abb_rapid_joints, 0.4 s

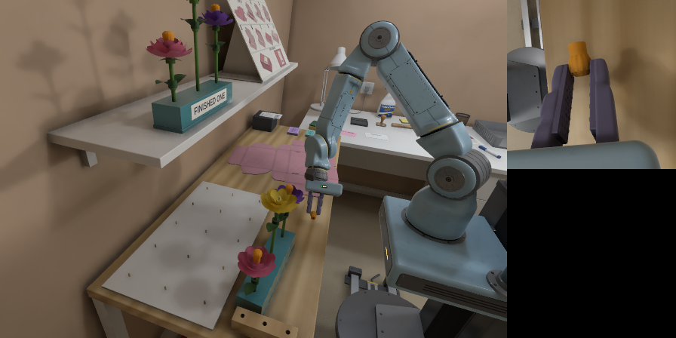R joints 34 43 36 135 40 27 27, 406 97 49, -7 66 -75, 99 10 -1, 15. Torso joints 481. Base. Camera 390 753 535, 25 -83 -50, -95 -32 6
MoveAbsJ [33.6,43.0,35.9,134.5,40.2,27.4,27.5], vmax, fine, tool0;
g_MoveTo 15.3;
Set_torso [480.6];
Set_base [0.0,0.0,0.0];

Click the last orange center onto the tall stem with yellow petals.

MoveAbsJ [11.5,27.4,21.0,129.5,25.3,34.8,48.2], vmax, fine, tool0;
g_MoveTo 9.4;
Set_base [0.0,0.1,0.0];
